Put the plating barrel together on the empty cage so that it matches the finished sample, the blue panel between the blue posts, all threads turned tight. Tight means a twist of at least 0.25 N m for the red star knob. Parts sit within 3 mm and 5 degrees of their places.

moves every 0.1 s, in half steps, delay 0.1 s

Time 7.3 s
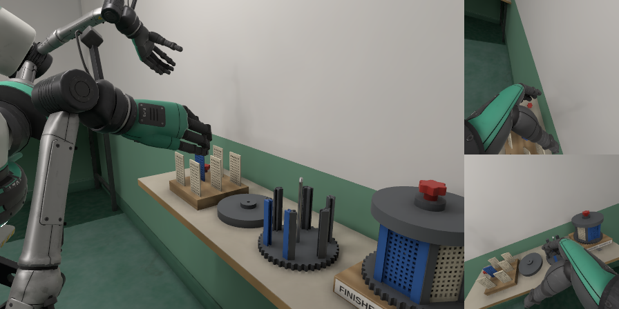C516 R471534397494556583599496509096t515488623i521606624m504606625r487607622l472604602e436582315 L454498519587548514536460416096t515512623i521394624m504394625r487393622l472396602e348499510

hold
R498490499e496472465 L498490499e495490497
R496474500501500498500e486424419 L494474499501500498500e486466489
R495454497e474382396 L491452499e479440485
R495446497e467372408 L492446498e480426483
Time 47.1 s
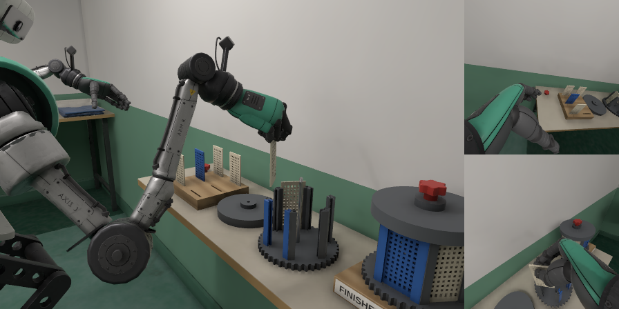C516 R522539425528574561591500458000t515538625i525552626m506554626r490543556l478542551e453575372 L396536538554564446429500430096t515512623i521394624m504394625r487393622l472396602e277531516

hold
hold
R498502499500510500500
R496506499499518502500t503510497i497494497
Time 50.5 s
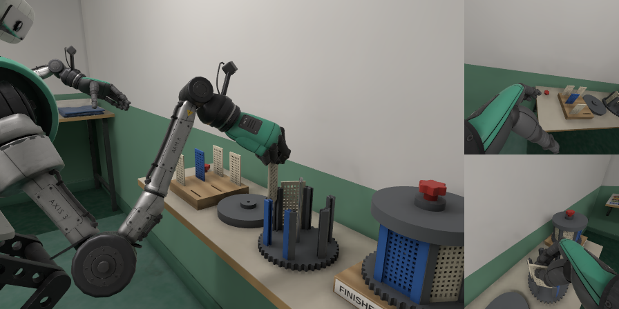C516 R521555424533577555586500449000t515539625i523553626m506554625r490543556l478542551e444581368 L396536538554564446429500430096t515512623i521394624m504394625r487393622l472396602e277530515

R500568500
R501560498
R501548498
R500534500e481506488
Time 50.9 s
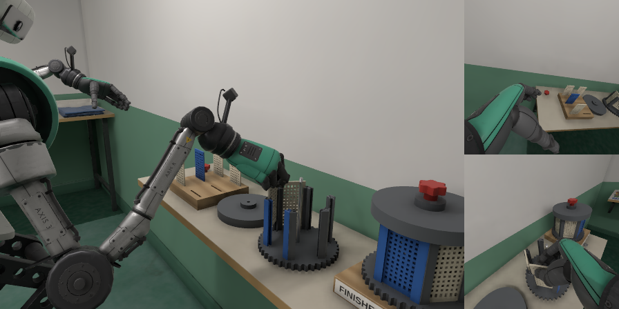C516 R521567424533577555586500449000t515539625i524553626m506554625r490543556l478542551e435586365 L396536538554564446429500430096t515512623i521394624m504394625r487393622l472396602e277530516

R500524500
R500512500
hold
hold
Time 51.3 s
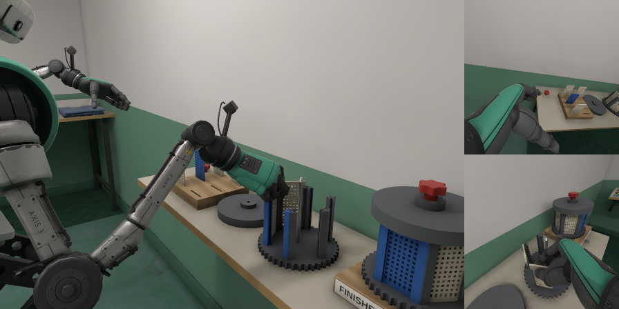C516 R521572424533577555586500448000t515539625i524553626m506554625r490543556l478542551e434586364 L396536538554564446429500430096t515512623i521394624m504394625r487393622l472396602e277530516

hold
R500498500t501505499i499497499m500498499
R500496500t499500500i500499500m500499500
Rt500499500i500501500m500501500
R500492500t500499500i500502500m500502500
R500478500t501498500i500503500m500503500
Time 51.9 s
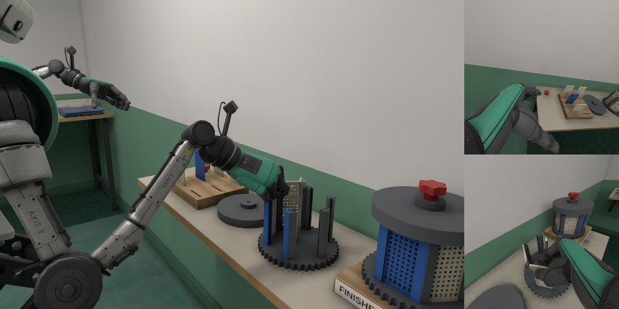C516 R521571424533577555586500448003t514537625i524554626m506555626r490543556l478542551e434586364 L396536538554564446429500430096t515512623i521394624m504394625r487393622l472396602e277530516

R496462505500498500500t501497500i500503500m500503500
R484450527502490501500t500493500i500510500m500508500r500498503l500500502
R470450554502480501500t500493499i500510499m500508499r500499503l500499503
R457468581504468501500r500498506l501497504
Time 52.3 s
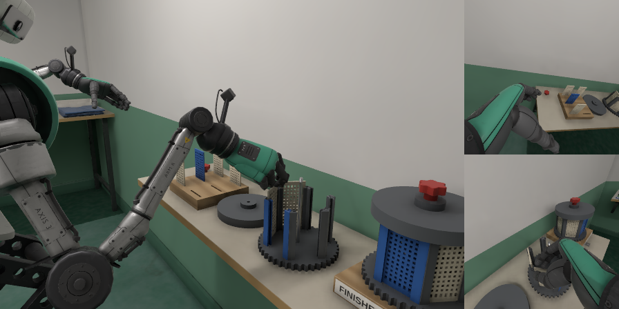C516 R518563429529577557589501454017t515531625i524562626m506563625r490542558l478541553e439584367 L396536538554564446429500430096t515512623i521394624m504394625r487393622l472396602e277530516

R448490599504460499500m500503500r500499503l501498505e509500519
R441504608506456500500t500499500i500501500l500500503e501504517
R441506608506456500500r500500502l500500503
R441506608506456500500
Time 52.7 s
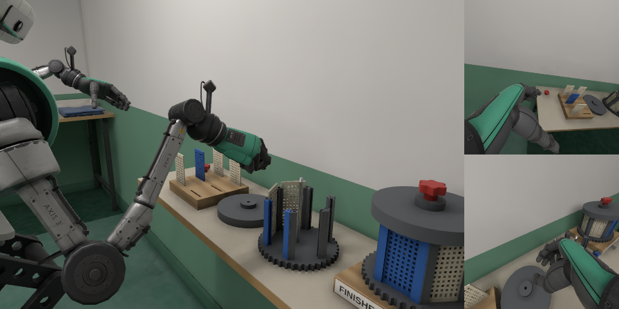C516 R506562450512575565598502481022t515528624i524566625m506566625r490541562l478540557e440584372 L396536538554564446429500430096t515512623i521394624m504394625r487393622l472396602e277531516

R442506610506456500500r500500502
R442506612506456500500r500500502l500500501
R442506612506458500500r500500502
R442506610504458499500
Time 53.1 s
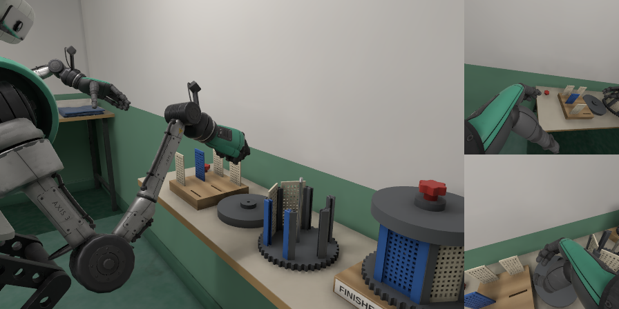C516 R491563475489572568599502514022t515528624i524566625m506566625r490541565l478539559e441585380 L396536538554564446429500430096t515512623i521394624m504394625r487393622l472396602e277531516

R442506610506456502500r500499501
R442506610506456502500r500499501
R442506612506458500500
R445504607506460500500
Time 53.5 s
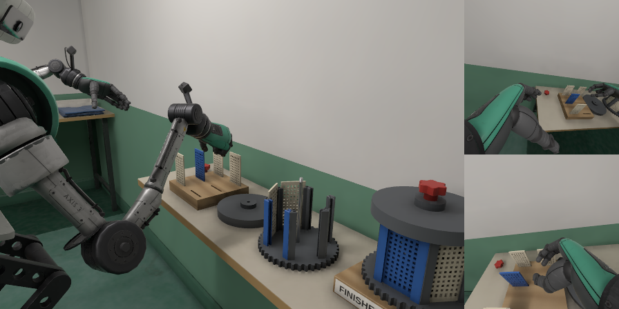C516 R480564493471570565592501539022t515528624i524566625m506566625r490540566l478539559e443583391 L396536538554564446429500430096t515512623i521394624m504394625r487393622l472396602e277531516

R450506598506462500500
R465514569504472499500
R480520540502484499500
R491516516
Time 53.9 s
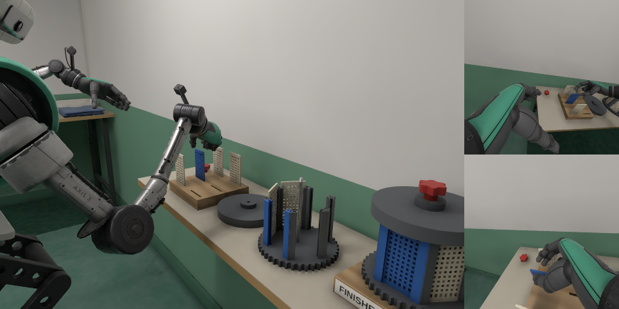C516 R471567508459569560582500557022t515528624i524566625m506566625r490540566l478539559e444581399 L396536538554564446429500430096t515512623i521394624m504394625r487393622l472396602e277531516

R496506505
hold
hold
R500512500t500503500i500498500m500497500
R502524501t500505500i500495500m500495500
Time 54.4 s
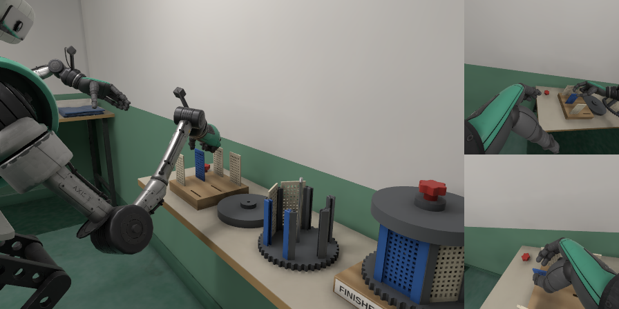C516 R471567508459569560582500557022t515528624i524566625m506566625r490540566l478539559e443581399 L396536538554564446429500430096t515512623i521394624m504394625r487393622l472396602e277531516

R502530501m500495500
R501526498t500504500i500495500m500495500
R499516498t500504500i500495500m500495500
R500506500t500504500i500495500m500495500
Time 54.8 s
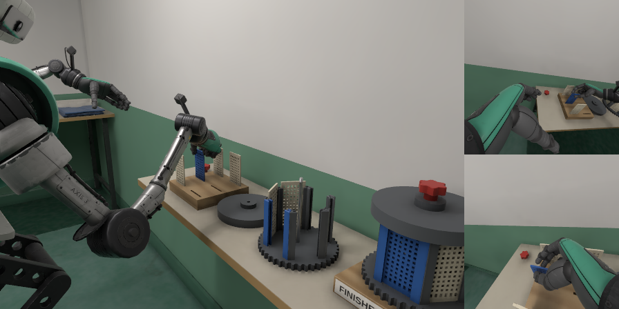C516 R471573508459569560582500557011t515534624i524560625m506559625r490540566l478539559e441583397 L396536538554564446429500430096t515512623i521394624m504394625r487393622l472396602e277531516

Rt500504500i500495500m500495500
Rt500504500i500495500m500495500
Rt500504500i500495500m500495500
Rt500502499i500499499m500499499
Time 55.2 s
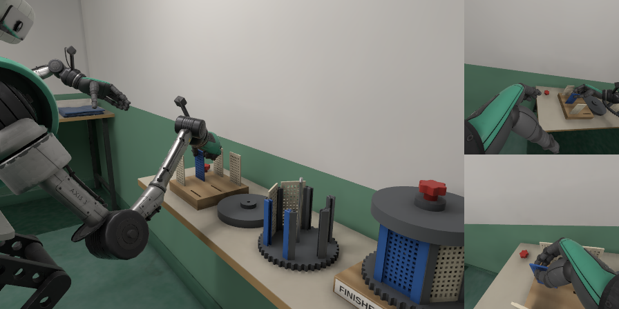C516 R471573509459569560582500557002t515537625i524554626m506554626r490540566l478539559e442583397 L396536538554564446429500430096t515512623i521394624m504394625r487393622l472396602e277531516

Rt501507497i499498498m500498497r500501498l501500499
Rt501510496i499498498m500497497r500500497l501501497
Rt501508497i499497499r500500497
Ri499496499r500500497l501500497
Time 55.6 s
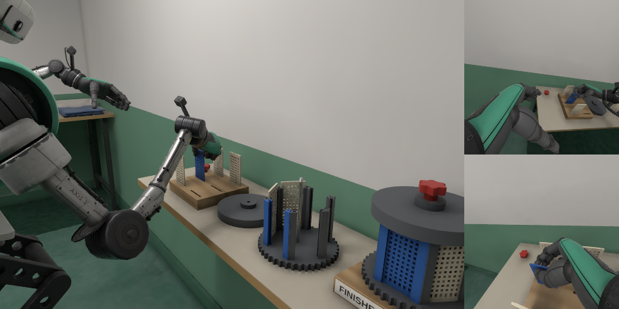C516 R471573509459569560582500557000t515539624i524554625m506554625r490540563l479540557e442583397 L396536538554564446429500430096t515512623i521394624m504394625r487393622l472396602e277531516

Rr500500497l500500498
R500488500r500500497l500500498
R498470499
R503446488r500501497l500501498
